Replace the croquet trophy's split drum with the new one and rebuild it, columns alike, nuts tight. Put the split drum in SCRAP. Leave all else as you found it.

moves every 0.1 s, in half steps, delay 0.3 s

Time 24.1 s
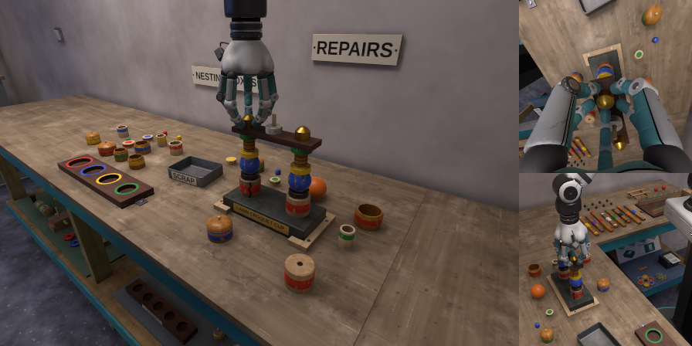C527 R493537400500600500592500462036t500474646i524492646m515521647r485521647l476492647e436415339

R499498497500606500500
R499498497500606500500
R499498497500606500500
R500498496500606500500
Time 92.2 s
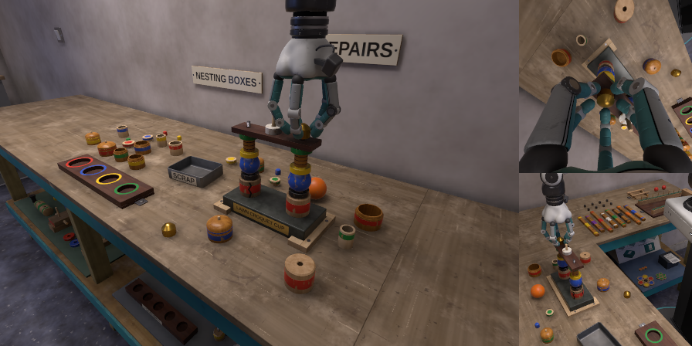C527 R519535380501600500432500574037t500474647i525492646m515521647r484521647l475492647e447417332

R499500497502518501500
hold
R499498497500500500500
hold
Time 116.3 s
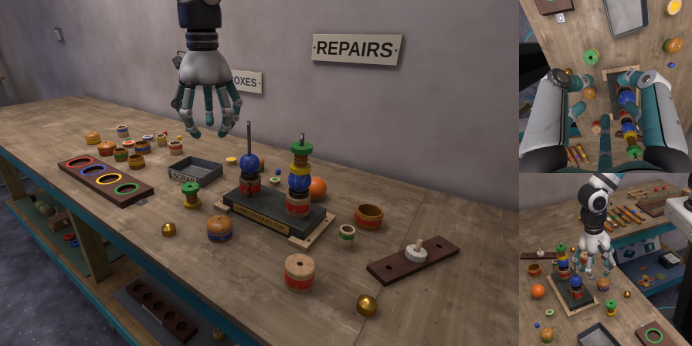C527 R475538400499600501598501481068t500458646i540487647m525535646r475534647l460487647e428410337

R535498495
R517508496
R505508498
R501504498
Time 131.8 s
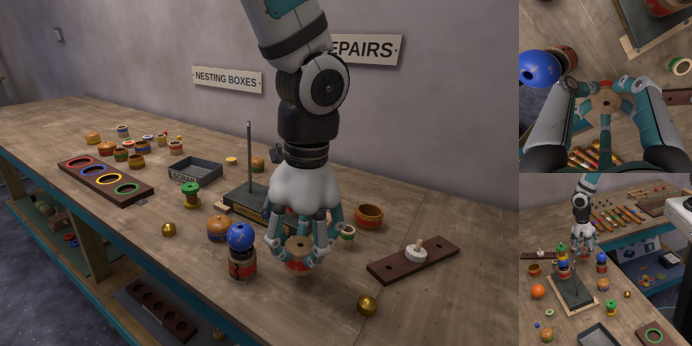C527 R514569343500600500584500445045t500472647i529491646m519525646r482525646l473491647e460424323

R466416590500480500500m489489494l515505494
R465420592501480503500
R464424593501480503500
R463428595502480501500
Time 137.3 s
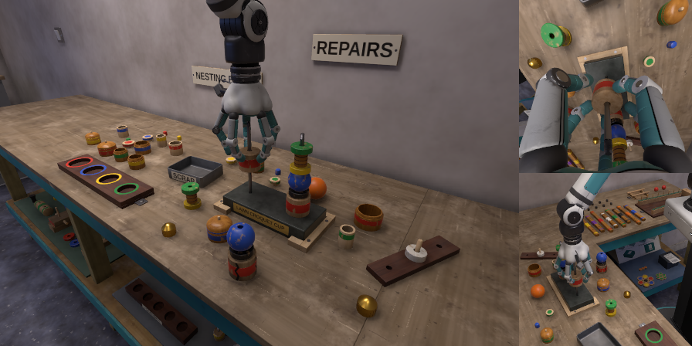C527 R492555400500600500597500476068t500457646i529492646m524534646r476534646l472493647e442422346

R492500499492500464500
R492500499491500461500
R492502499491500461500
R494502499492500464500
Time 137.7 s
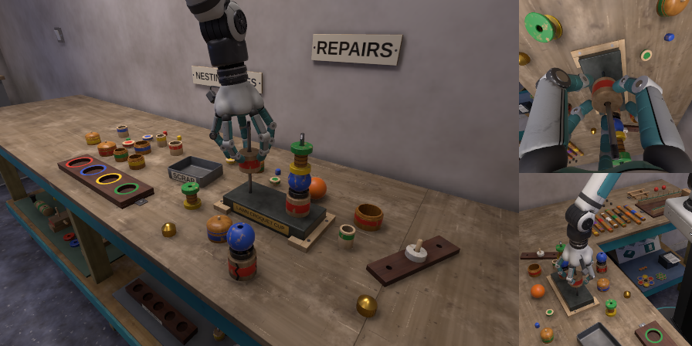C527 R492556400519598495595481477070t500457646i529492646m526535646r475535646l473493647e438420347

R494504498492500464500
R496508498493500471500
R496514498495500481500
R499532497498500488500
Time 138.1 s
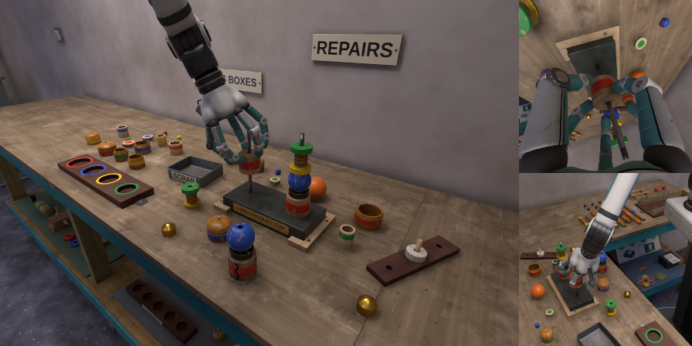C527 R491556400545589489586454479070t500457646i529492646m526535646r475536646l473493646e432420351

R499548497
R499550497
R499542497
R499530497
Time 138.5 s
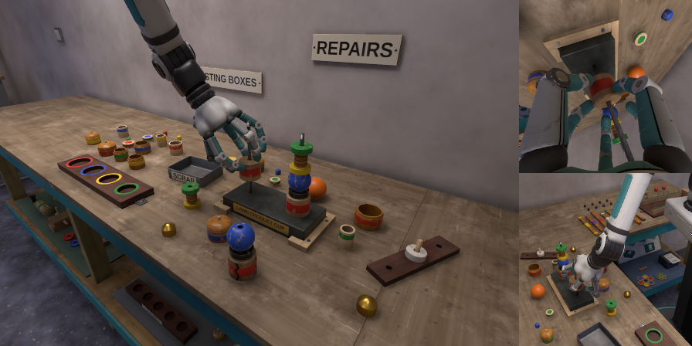C527 R491562400556582486579442481070t500457646i529492646m526535646r475536646l473493646e430424358

R499518497
R501508498
hold
hold
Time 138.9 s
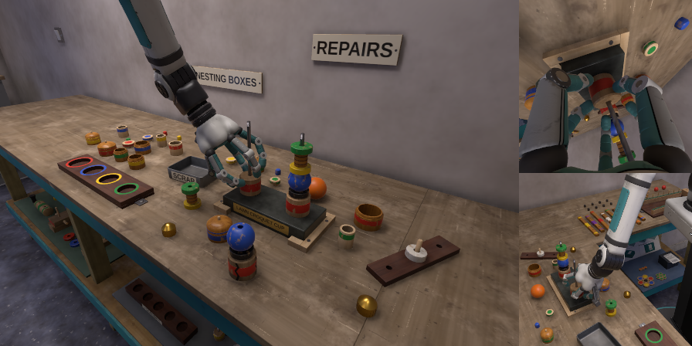C527 R491570400556582486579442481070t500457646i529492646m526535646r475536646l473493646e432430363

R500498496t500500501i506498500r500499501l494498500
Ri505498499m499500500l495498499
Ri505498499
Ri506498500l494498500
Ri508497501l492497501
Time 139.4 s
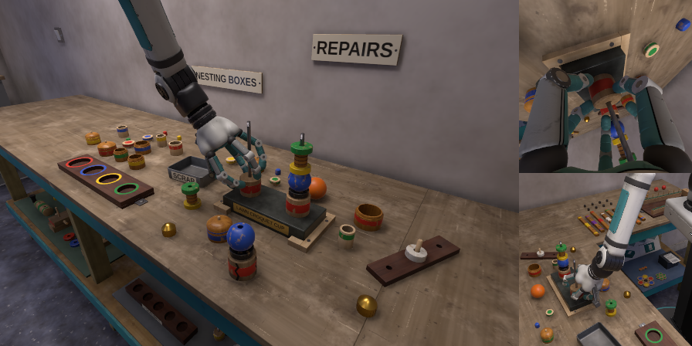C527 R491571400556582487579442481070t500457646i529492646m526535646r475536646l472493646e433431363

Ri507497501l492496501
hold
Ri502498501
Rl498499500
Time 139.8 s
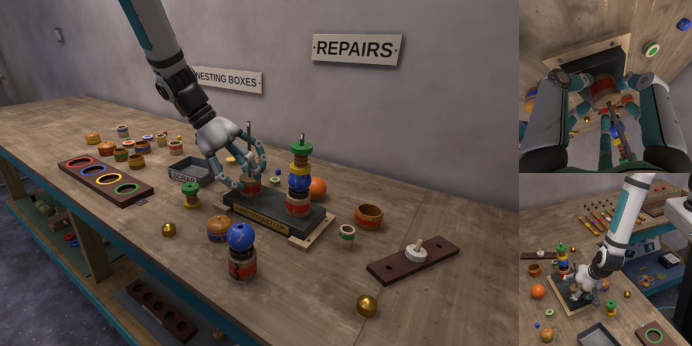C527 R491571400556582486579442481070t500457647i536489645m525535646r475535647l465490646e433431363

hold
hold
R501478498
R501454498
R499430497501500503500
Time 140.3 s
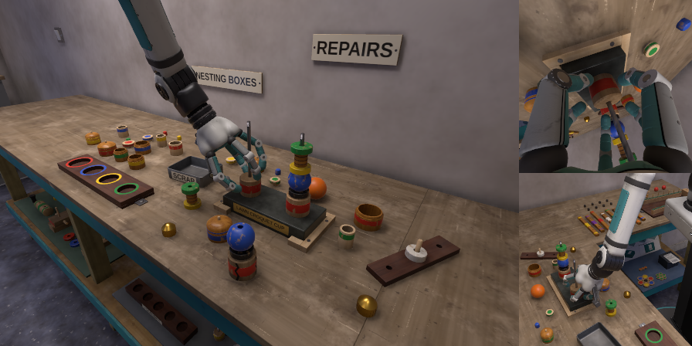C527 R491571400556582486579442481070t500457647i541487647m525535646r475535647l459487646e433431363

R500418496501500507500
R505428493505502519500
R509448495507502534500
R512456497510500541500
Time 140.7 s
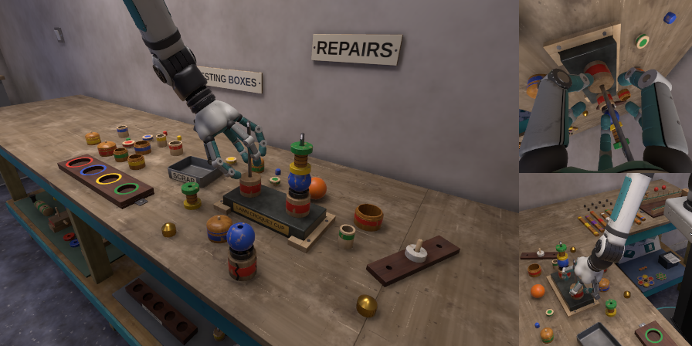C527 R491560400555582487580443481070t500457647i541486647m525535646r475535647l459487646e431425359

R511456496510500543500
R511446496512500544500
R508436497513500547500
R509430495512500544500
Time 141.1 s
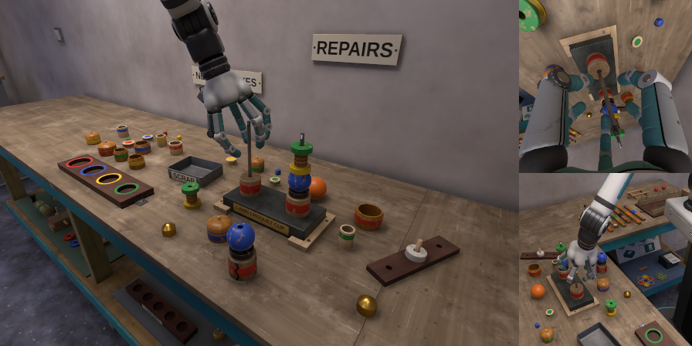C527 R492549400533594492591466478070t500457647i541486647m525535646r475535647l459487646e431417347

R505432489507500529500
R500444474502502510500
R496472439499506502500
R495504406500510500500
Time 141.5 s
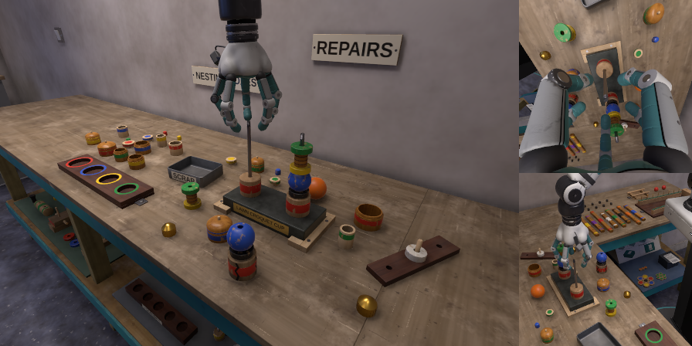C527 R493536399502600500597498476069t500457647i541486647m525535646r475535647l459487646e435414339

R495532385500516500500
R495548376500520500500
R495558376500522500500
R495564380500520500500
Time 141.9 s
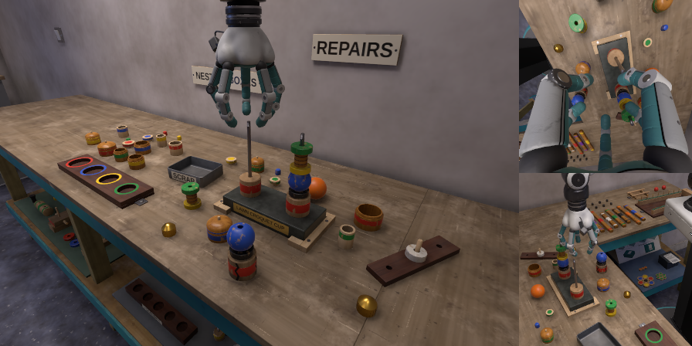C527 R492532385500600500596500471069t500457647i541486647m525535646r475535647l459487646e432409331

R494566393497516501500
R495564411497514501500
R496558437498510499500
R497548462
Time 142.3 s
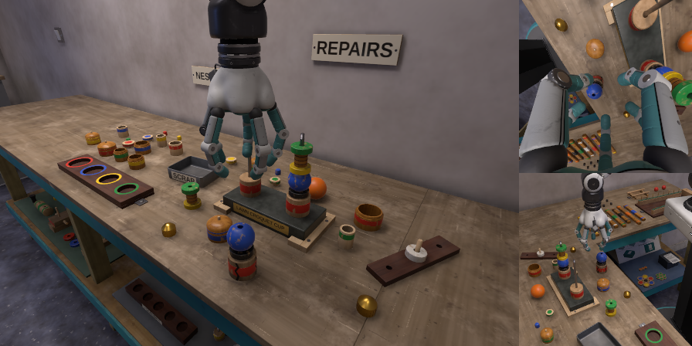C527 R491546359500600501590501456069t500457647i541486647m525535646r475535647l459487646e433407323

R497534481500502500500
R499520493500502500500
R499510497
hold
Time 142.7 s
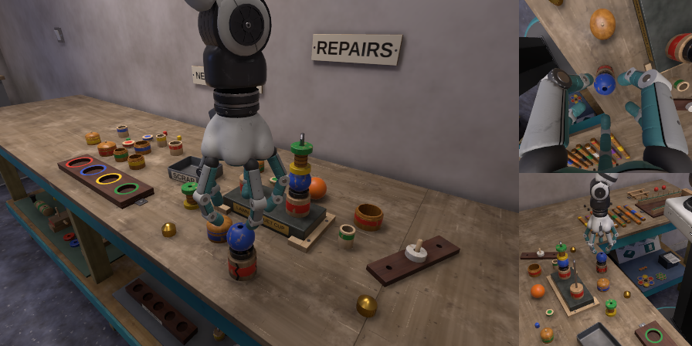C527 R491558347499600500587501451069t500457647i541486647m525535646r475535647l459487646e440410321

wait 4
R498500499
hold
hold
R498502499t500501500r500499500
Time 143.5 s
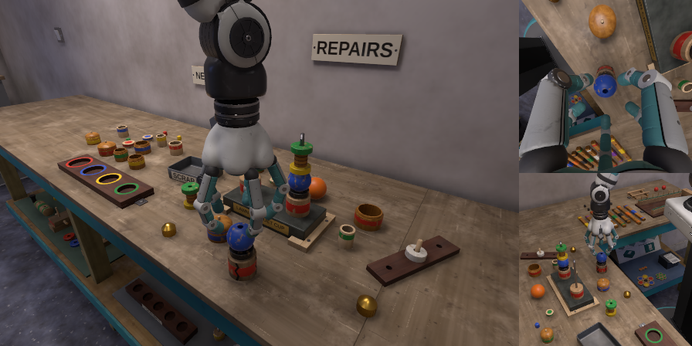C527 R491560347499600500587501450069t500457647i541486647m525535646r475535647l459487646e442411322

R498518499t500505500i496501500m498497500r503496500l503501500
R498538499t500506500i495502500m497496500r503495500l504501500
R498552499501502498500t500506500i495502500r503495500l504501500
R498556499t500506500i495502500m497496500r503495500l504501500
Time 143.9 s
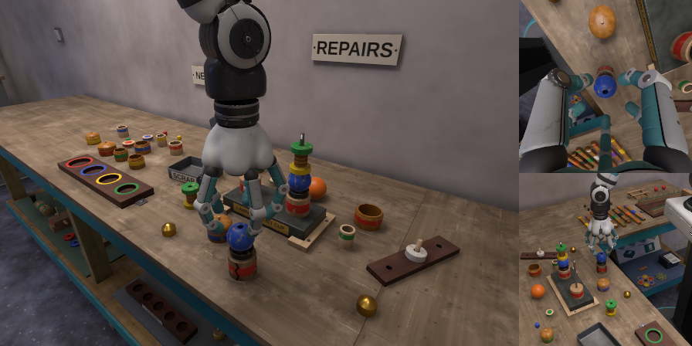C527 R491560347499600500587500450069t500458647i541486647m525535646r475535647l459487646e442412323

R496550498t500506500i495502500m498496500r504495500l504501500
R497540497t500506500i495502500m497496500r504495500l504501500
R499522497t500506500i495502500m497496500r504495500l504501500
Rt500506500i495502500m497496500r504495500l504501500
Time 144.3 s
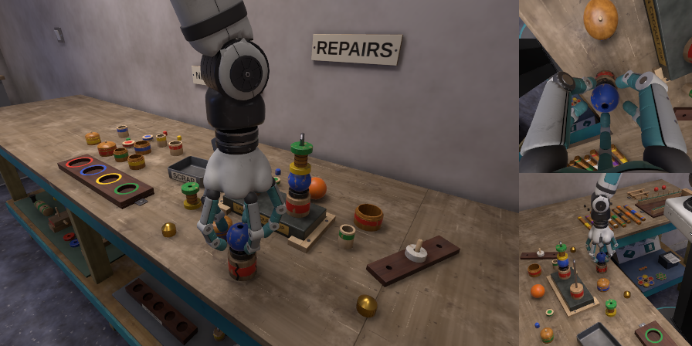C527 R491571347500600500586500450057t500465647i536488647m522531646r478529647l463488646e450417326

Rt500506500i495501500m497496500r504495500l504501500
Rt500506499i495501500m497496500r504495499l504501500
Rt500501499i495501500m497496500r501499499l504501500
Rt500500499i495502500m497496500r500499499l504501500
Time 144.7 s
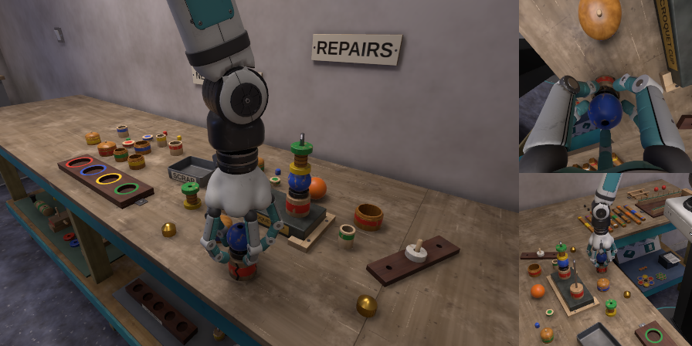C527 R490576347500600500586500450043t500472647i530491647m519526646r483523647l468489646e453421328

Ri499500500m500501500l504502500
Rl504502500
Rm501501499l502501500
Rt500504498i492503497m496494497r504494497l504501498
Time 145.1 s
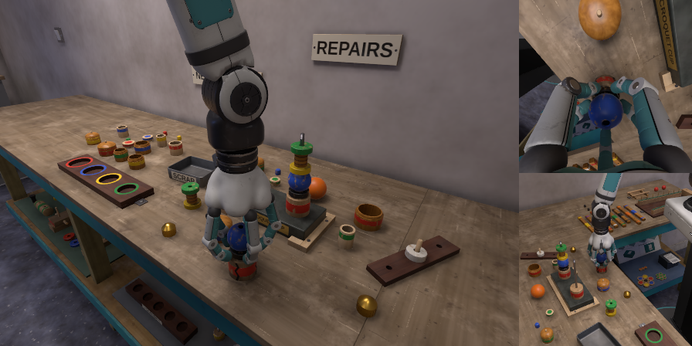C527 R490576347500600500586500450039t500473647i525491647m517523647r484523647l472491646e453420328

Rt500508497i487505495m493489496r507490495l508502496
Rm493490496
R499496497i489504495l509502496
R499484497500498500500t500507497r508491495
